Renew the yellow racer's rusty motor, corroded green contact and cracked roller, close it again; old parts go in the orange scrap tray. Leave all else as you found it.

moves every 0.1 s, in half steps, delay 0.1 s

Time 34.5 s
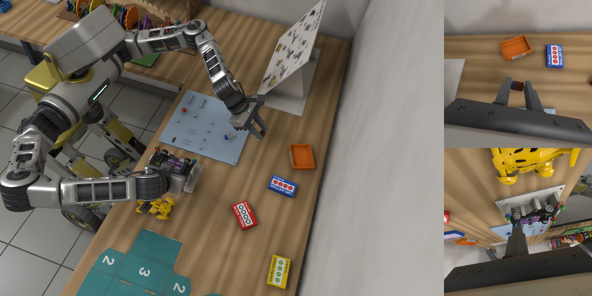C555 R479733391522574563406500533000e395689350 L557735432567572481453521414028e490699509

R498500499500500500500 L608500483492506479500
L607504484492506479500
R500502500 L602510486492506479500
L572522492492504483500
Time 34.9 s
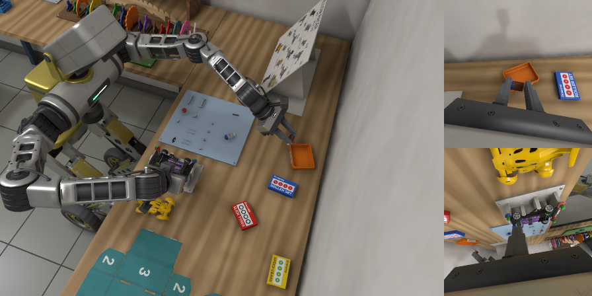C555 R479733391522574563406500533000e395689350 L580736429576560474452524415028e490707498

L537532497494502490500
L514524498
hold
L499502497500500500500
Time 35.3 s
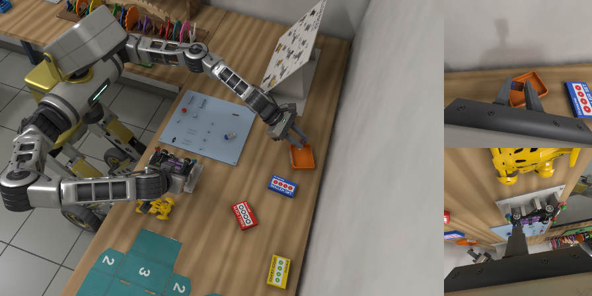C555 R479733391522574563406500533000e395689350 L583740429577557473453524415028e490711496

hold
hold
R500500500 L500500500
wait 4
L498500499
L497498501
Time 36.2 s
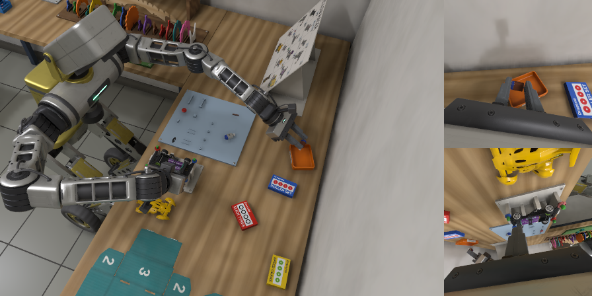C555 R479733391522574563406500533000e395689350 L582740429577557473452524415028e490711496

hold
L499498502
hold
hold
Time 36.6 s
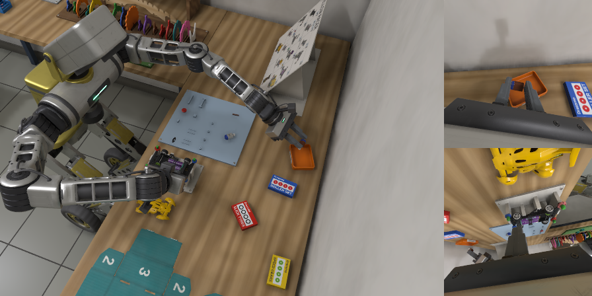C555 R479733391522574563406500533000e395689350 L582740429577557473453524415028e490711497

L500524500
L502546501
L502548501
L500532500
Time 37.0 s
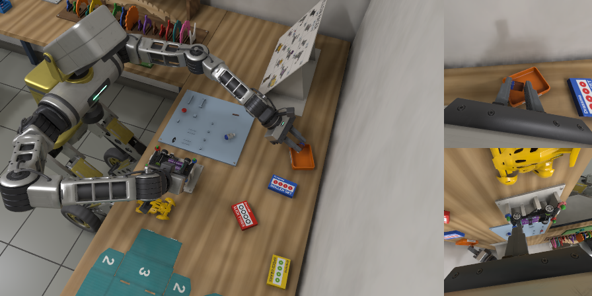C555 R479733391522574563406500533000e395689350 L582747429577557473453524415028e491715497

L500518500e498498499
Le497494501
hold
hold
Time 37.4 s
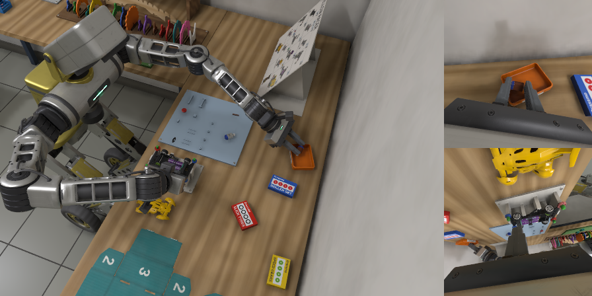C555 R479733391522574563406500533000e395689350 L582749429577557473452524415028e491715497

L500500500500500500510
L500500500500500500507
hold
hold
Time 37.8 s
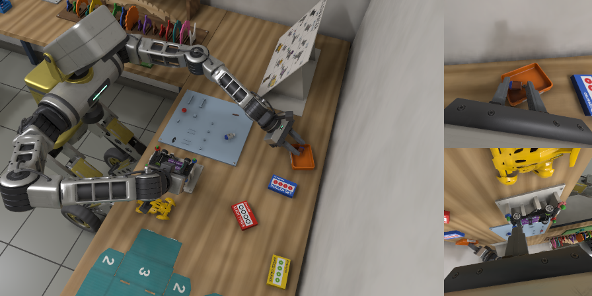C555 R479733391522574563406500533000e395689350 L582749429577557473453524415035e491715497

hold
hold
L500496500
L498480499
L493462501501502503500
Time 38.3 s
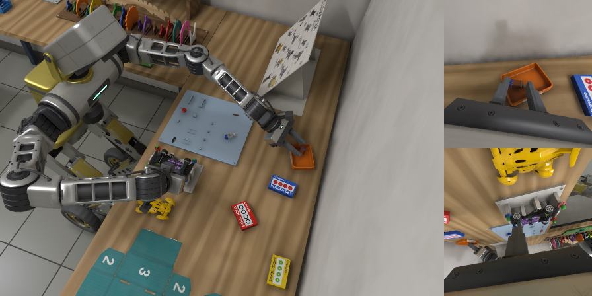C555 R479733391522574563406500533000e395689350 L582746429577558473452524415035e491714497

L470464508507506512500
L445476514516510523500
L424490519523514531500
L410498522525516536500
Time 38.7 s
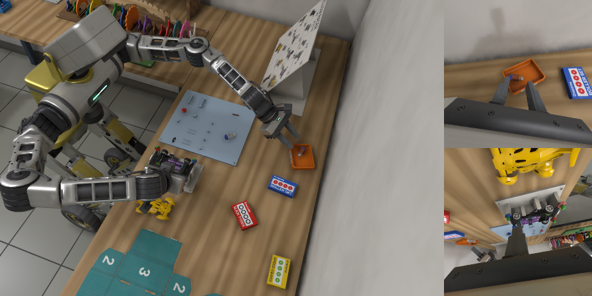C555 R479733391522574563406500533000e395689350 L571742432566571475443525422035e491708503

L405500523525516541500
L403502523527516541500e494470508
L403502523527518541500
L403502523527518541500
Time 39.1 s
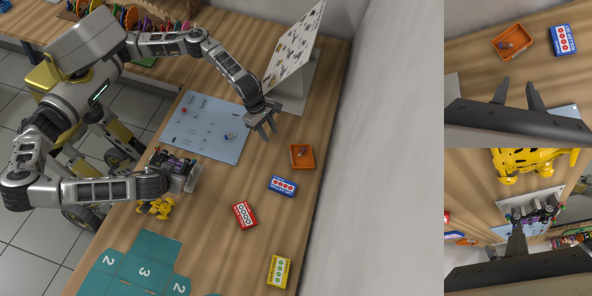C555 R479733391522574563406500533000e395689350 L550742437539591484427519434035e491702506

L403502523527518541500
L403502523528518540500
L403502523528516540500
L410502522526516539500e494494484
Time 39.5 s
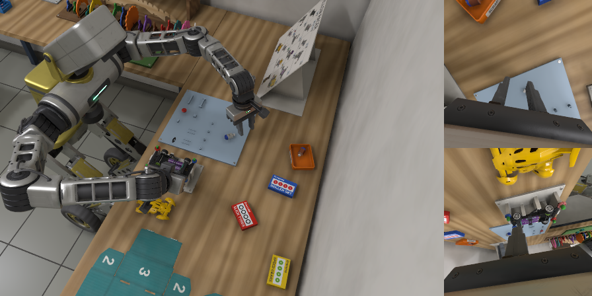C555 R479733391522574563406500533000e395689350 L529742442509600500415508448035e490701504

L432510517519512529500
L457518511512506517500
L480516504506504510500
hold
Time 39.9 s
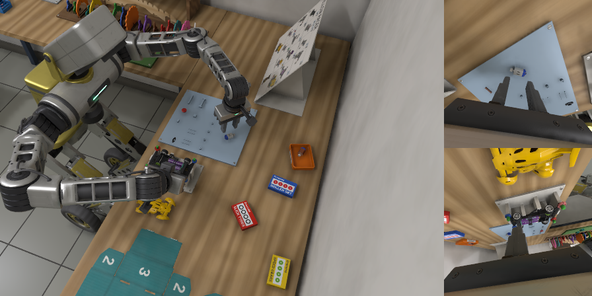C555 R479733391522574563406500533000e395689350 L519745445495599510411500454035e490701503

hold
hold
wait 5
L500514500500502500503
L499526502
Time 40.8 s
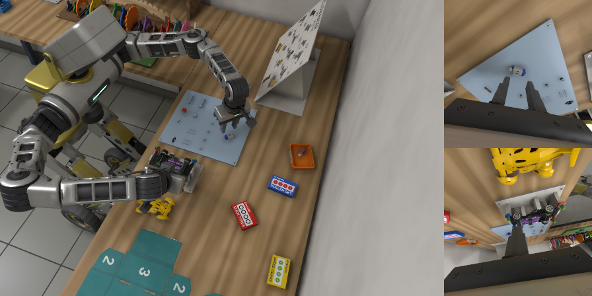C555 R479733391522574563406500533000e395689350 L519745445494599510411500454037e490702503

L501526503500502500500
L502520501
L500516500
L500516500
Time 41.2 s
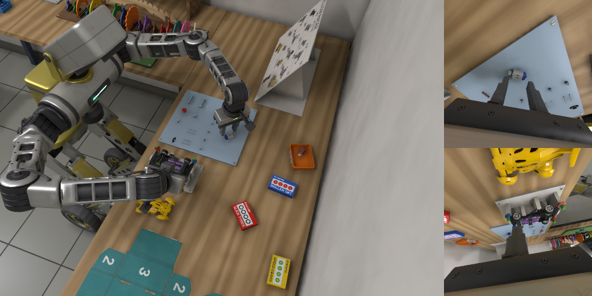C555 R479733391522574563406500533000e395689350 L519750445494599511411500455038e491704503

L500510500
hold
hold
L500500500500500500462
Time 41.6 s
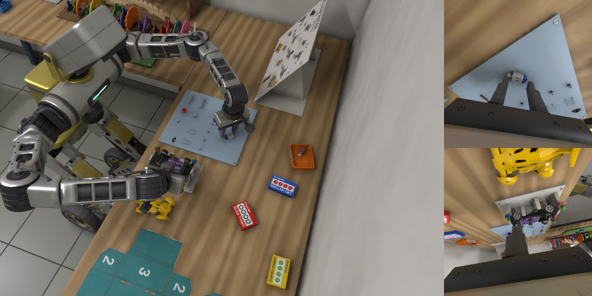C555 R479733391522574563406500533000e395689350 L519752445494599511411500455038e491705504

hold
hold
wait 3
L500496500
L500480500500506500500
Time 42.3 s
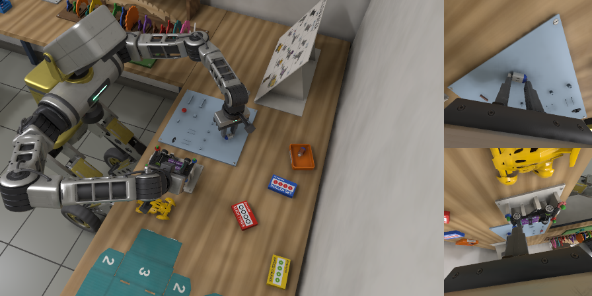C555 R479733391522574563406500533000e395689350 L519752445494599511411500455028e491705504

L496460498500516500500
L492444494500536500500
L487436490501554498500
L475444482501566498500e486464487
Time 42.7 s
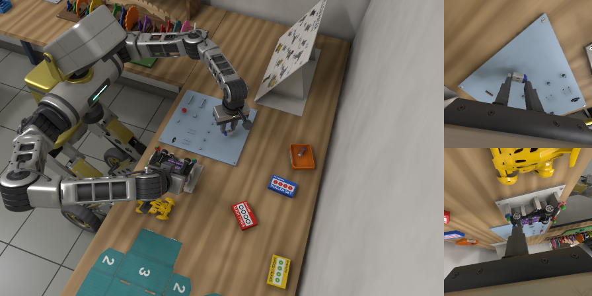C555 R479733391522574563406500533000e395689350 L518742444497599511403500474028e489700502

L464460474500572500500e485462489
L452476466500574500500e487472490
L445488458500574500500e490484484
L440494454500574500500e490488480
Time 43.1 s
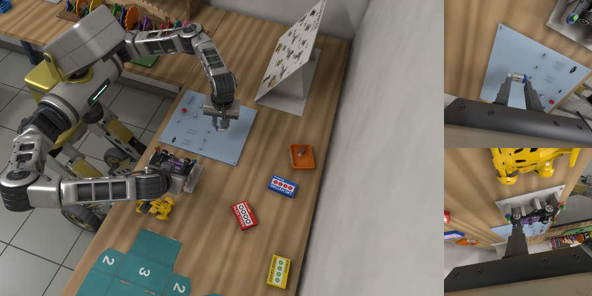C555 R479733391522574563406500533000e395689350 L509734438504599511404501529028e486694499

L436498452499572502500
L435500451499572502500
L436502452500574500500
L436500454500574500500
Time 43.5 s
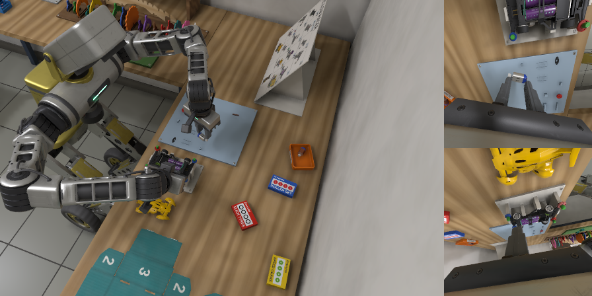C555 R479733391522574563406500533000e395689350 L495734427509599508434500575028e484693493

L436500454500572500500e487496472
L436500452500572500500e484496468
L436500452500574500500e485500466
L438502453499572502500e485504466
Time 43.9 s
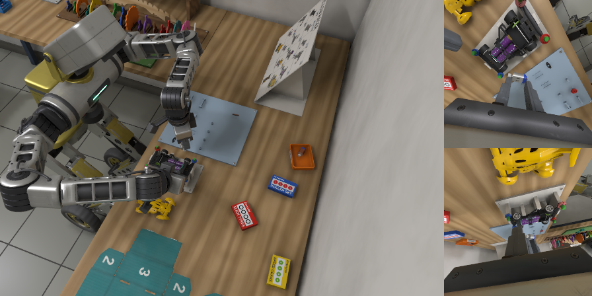C555 R479733391522574563406500533000e395689350 L481734417512599502485500599028e481693485

L441506456499568502500
L457518469500550500500
L477528483498530499500
L492520494
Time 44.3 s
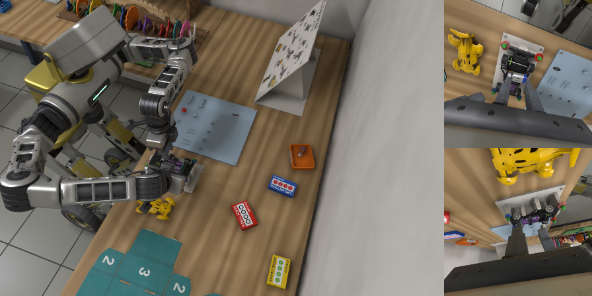C555 R479733391522574563406500533000e395689350 L470737409512599497529500596028e479695480

L498506499500504500500
hold
hold
hold
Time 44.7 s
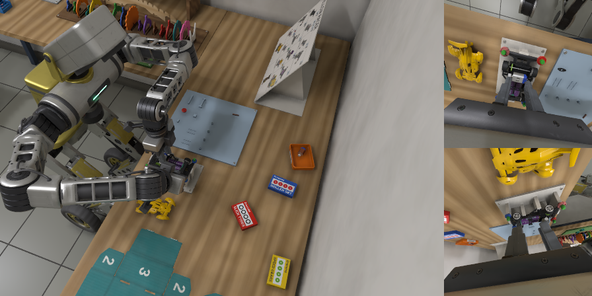C555 R479733391522574563406500533000e395689350 L469739408512599496533500595028e479696480

L500500500
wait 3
L500512500
L499522502
L501524503
L502518501502502501500
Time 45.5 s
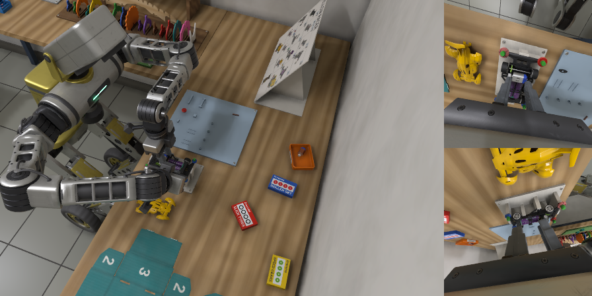C555 R479733391522574563406500533000e395689350 L469742409512599496532500595028e480698480

L500510500
L500506500500500500500
hold
hold
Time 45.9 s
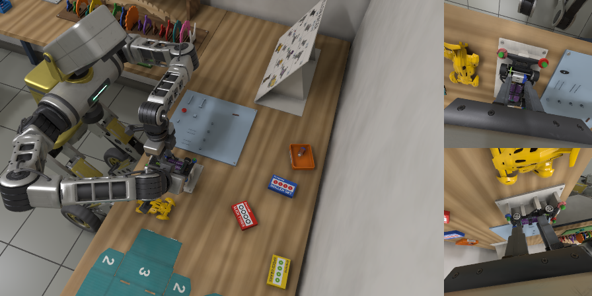C555 R479733391522574563406500533000e395689350 L469743409512599496533500594028e480698480

L500514500
L500524500
L500532500
L500540500
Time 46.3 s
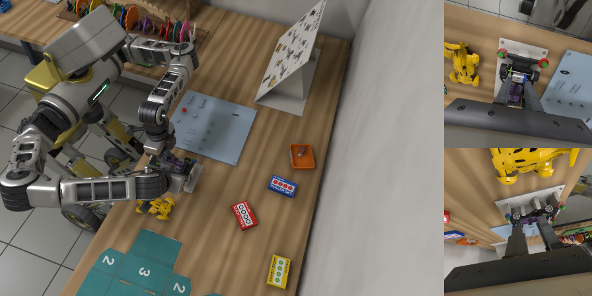C555 R479733391522574563406500533000e395689350 L469743409512599495533501594028e481699480

L498540499
hold
hold
hold
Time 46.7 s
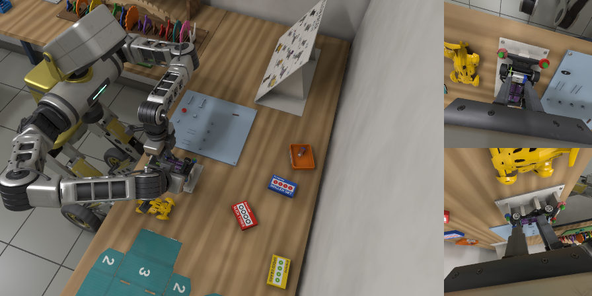C555 R479733391522575563406500533000e395689350 L469743409512599495533501594028e481699480

L499530502
L499520502
L500512500
L498506499e498498499
L498504499e497492501
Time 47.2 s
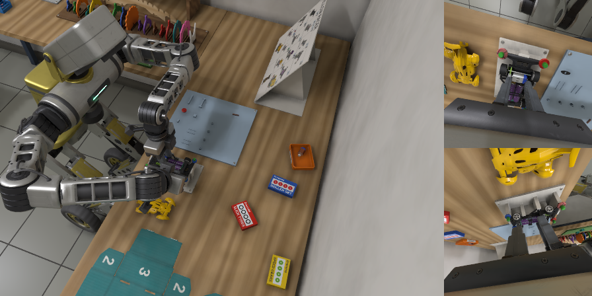C555 R479733391522574563406500533000e395689350 L469743409512599495533501594028e481699480

Le498496499
hold
hold
L500500500500500500500
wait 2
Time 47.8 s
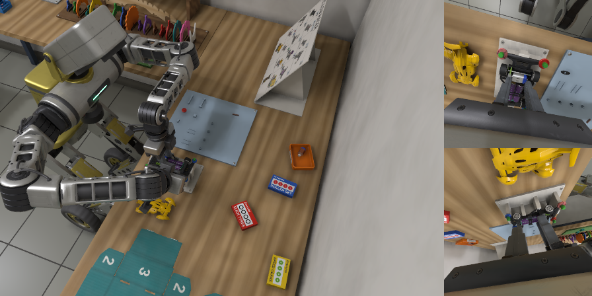C555 R479733391522574563406500533000e395689350 L469743409512599495533500594028e481698480

hold
R500500500500500500518 L500500500500500500510
hold
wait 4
L500496500501498503500
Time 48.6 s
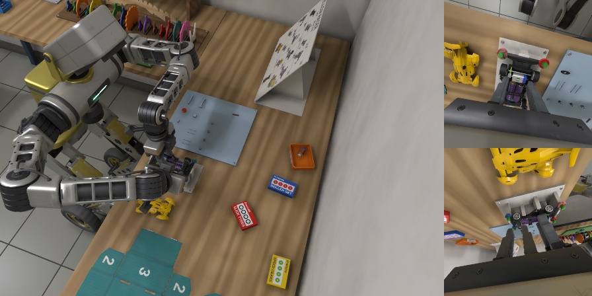C555 R479733391522574563406500533018e395689350 L469743409512599495533500594038e480698480

L500486500498492508500
R503504508 L500478500495484515500
R509508528 L502482501492472523500
R513514542 L504488500488462530500
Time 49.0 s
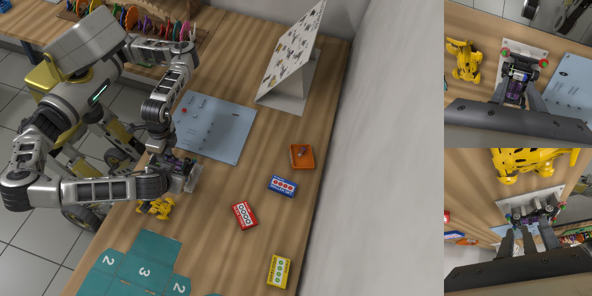C555 R480734394522574563406500533018e396689351 L469739409502600493520507598038e482698482

R513520537 L504492500485454537500
R508520526 L503494499485450541500
R503512512 L503496499485450541500e525530545
L503496499485448541500
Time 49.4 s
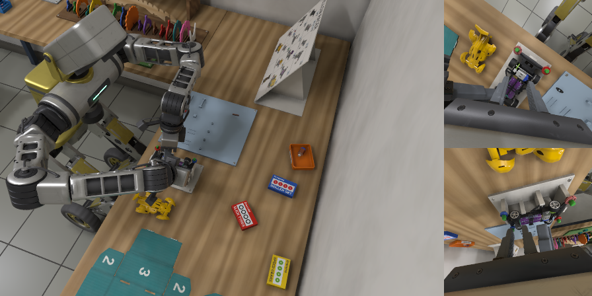C555 R482738399522574563406500533018e399689352 L470738408477595478480518596038e487705490

L504496500484448543500
L504496500482448542500
L504496500483448541500e518538564
L502496501485448541500
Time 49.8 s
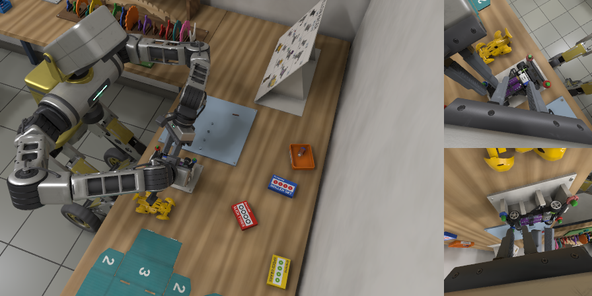C555 R482737399522574563406500533018e399690352 L471737408464582457443517580038e492713503

L503496499484448543500
L504498500483450541500
L503498499485454537500
L502500496489460532500e500514542
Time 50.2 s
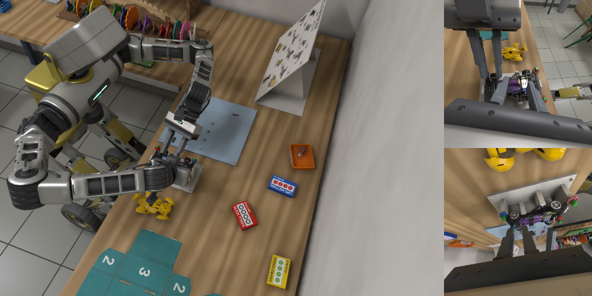C555 R482737399522574563406500533018e399690352 L472736408463561430411500547038e494722516

Re499496502 L499504493491472524500
L497506492493482514500
R500500500
L501504498
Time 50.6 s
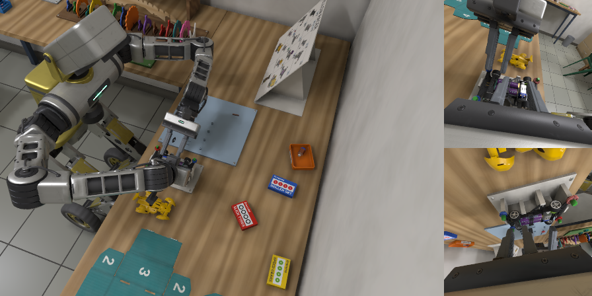C555 R482737399522574563406500533018e399689352 L471737407467553422406490533038e493723520

hold
hold
R502510505500502500500 L500500500500500500462
R505522509 L500502500
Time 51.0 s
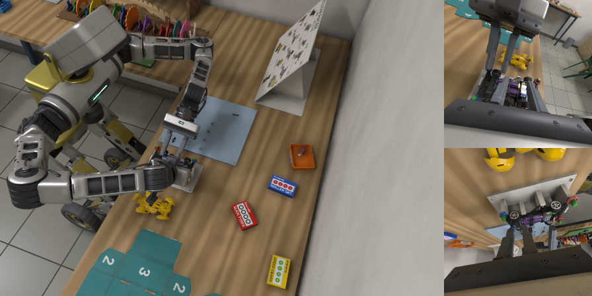C555 R482738399522574563406500533018e399689352 L471737407467554422406490533032e493723520

R503524508 L498514495
R501516503 L497526492
R500508500 L498530495
L500528500
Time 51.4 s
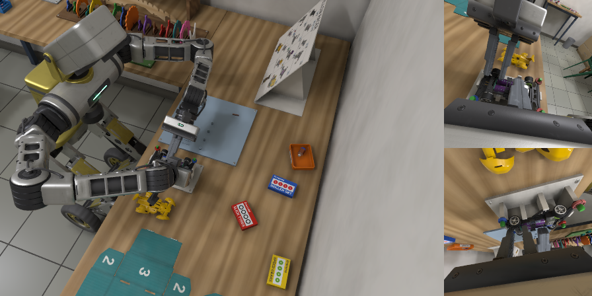C555 R482742401522574563406500534018e400691351 L471741406467554422406490533000e493725519

L499528502
L498536504
L498538504
hold
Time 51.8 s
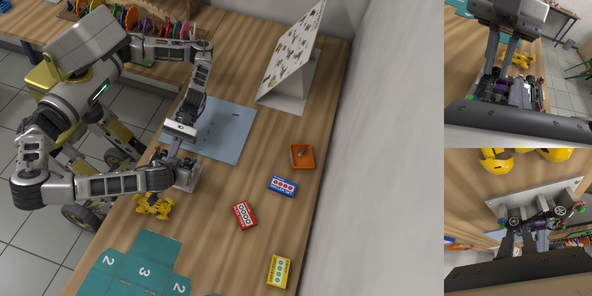C555 R482742401523575563406500534018e400690351 L471742406468550420406492533000e493727521

hold
hold
hold
R504502497
hold
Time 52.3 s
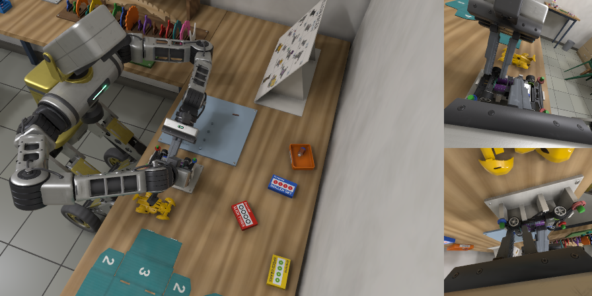C555 R482742401523574563406500534018e400691351 L471742406468550420406492533000e493727521

hold
R503500499
hold
R503500499500500500482
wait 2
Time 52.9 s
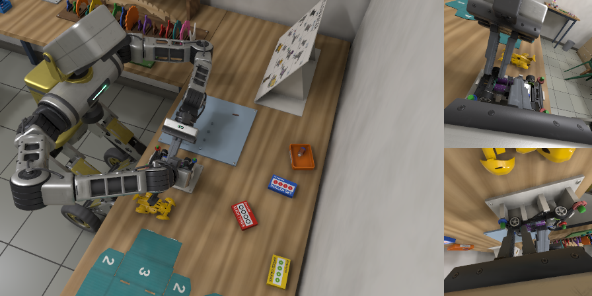C555 R482742401523575563406501533011e400691351 L471742406468550420406492533000e493727521

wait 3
R501492498
R501480498
R501468498
R503470499
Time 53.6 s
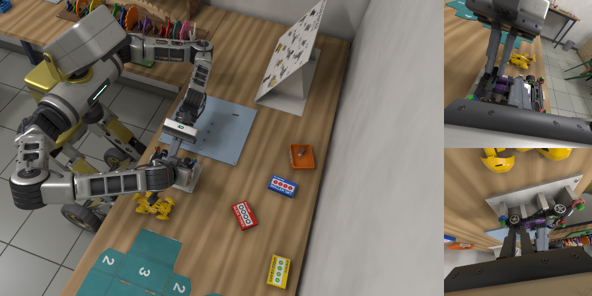C555 R482739401523575563406501534011e400689352 L471742406468550420406492533000e493727521

R503480499
hold
hold
hold
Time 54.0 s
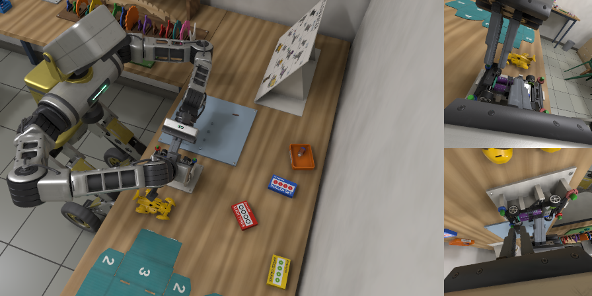C555 R482735401523575563406501534011e399688352 L471742406468550420406492533000e493727521

hold
hold
R503504499
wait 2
R501502498
hold
R503502495 L499536502
R508504473 L499522502
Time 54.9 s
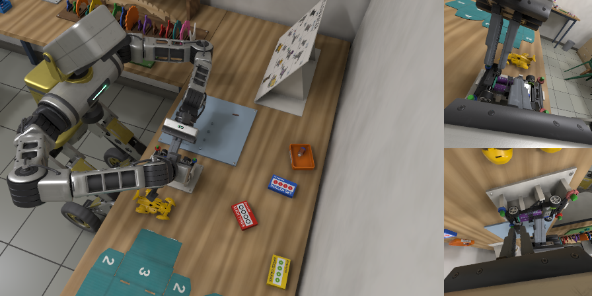C555 R482736401523575563406501534011e399689352 L471742406468550420406492533000e493727521

R512508446 L499504502
R516508424e506514496 L499486502509502500500
R519510409e514516498 L504470500508502497500
R519520405e523524498 L525474494514500489500
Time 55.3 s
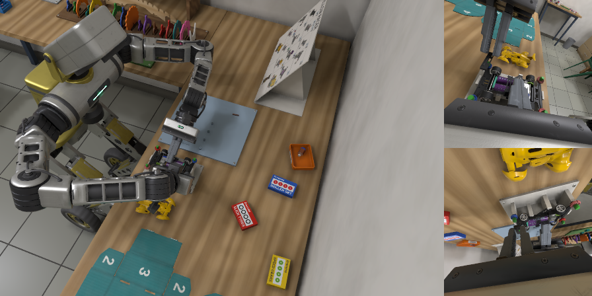C555 R485737387523574563406500533011e401692351 L471740406467554422406490533000e494724519

R519534409 L546492487523500480500
R514554434 L549502486526500479500
R509568462 L541504488522500482500
R506562483 L525502494512500488500
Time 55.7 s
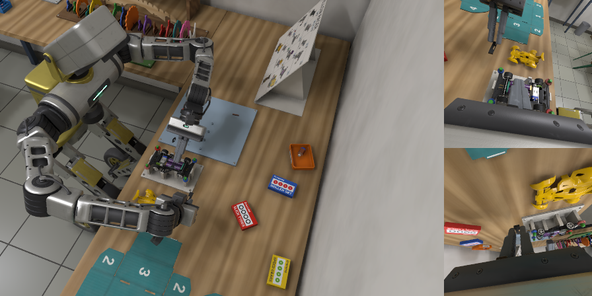C555 R488748370522574563406500533011e406700350 L481738403476571434405498532000e493715510

R503546495
R500530500
R500520500
hold
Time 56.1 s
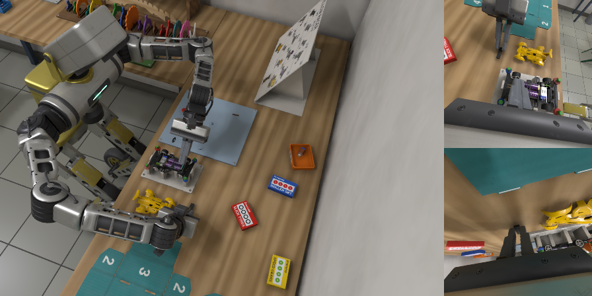C555 R489755369523574563406501533011e407704350 L482738403478572435405500532000e493714509

L500502500
hold
hold
hold
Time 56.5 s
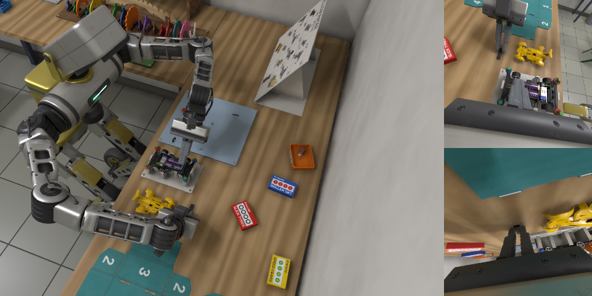C555 R489755369523574563406501533011e407704350 L482738403478572435405500532000e493714509

hold
hold
hold
R500504500499500502510
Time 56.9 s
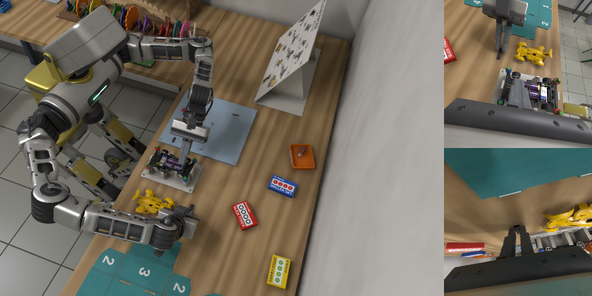C555 R489755369523574563406501533011e407704350 L482738403478572435405500532000e493714509

R500504500499500502507
hold
hold
hold
